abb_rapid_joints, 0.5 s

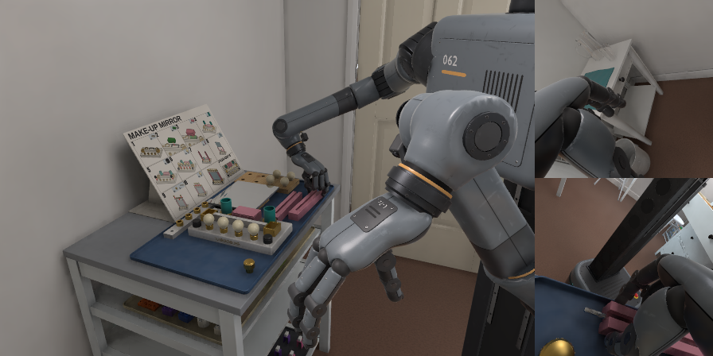R joints -34 65 12 90 98 -98 -138, 172 -558 808, -3 3 -100, -47 88 4, 18, tips 17 23 123, 26 70 125, 6 44 75, -13 40 67. L joints 5 0 -12 140 -7 -109 9, 453 203 1042, 0 0 -100, -100 0 0, 96, tips 17 13 122, 29 -106 123, 6 -107 125, -18 -107 121. Torso joints 711. Camera 627 522 1346, -24 -89 -38, -96 28 -4
T_ROB_R: MoveAbsJ [-34.5,65.4,11.8,89.5,97.8,-97.8,-138.1], vmax, fine, tool0;
T_ROB_R: g_MoveTo 18.0;
T_ROB_R: Set_thumb [17.2,22.6,123.4];
T_ROB_R: Set_index [25.6,70.4,125.0];
T_ROB_R: Set_middle [5.6,43.8,75.0];
T_ROB_R: Set_ring [-13.1,40.4,66.7];
T_ROB_L: MoveAbsJ [5.4,0.5,-12.0,139.8,-7.2,-108.5,9.5], vmax, fine, tool0;
T_ROB_L: g_MoveTo 96.0;
T_ROB_L: Set_thumb [16.9,12.7,122.0];
T_ROB_L: Set_index [29.1,-106.0,123.5];
T_ROB_L: Set_middle [5.6,-106.9,124.6];
T_ROB_L: Set_ring [-18.0,-107.0,121.0];
Set_torso [711.4];

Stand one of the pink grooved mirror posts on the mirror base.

T_ROB_R: MoveAbsJ [-33.2,64.8,10.4,88.3,96.9,-97.3,-138.7], vmax, fine, tool0;
T_ROB_R: g_MoveTo 0.5;
T_ROB_R: Set_thumb [17.7,35.5,121.1];
T_ROB_R: Set_index [24.4,57.8,122.4];
T_ROB_R: Set_middle [5.6,43.8,72.0];
T_ROB_R: Set_ring [-13.1,40.4,63.7];
T_ROB_L: MoveAbsJ [5.5,0.5,-12.1,139.8,-7.3,-108.6,9.6], vmax, fine, tool0;
